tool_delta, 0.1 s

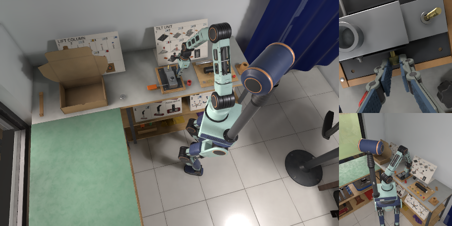R 143 1344 1063, -14 99 -3, -26 -1 97, 16. Base. Camera 1392, 5 88 47, 100 -6 0

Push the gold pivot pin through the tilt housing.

R506500501500500500491
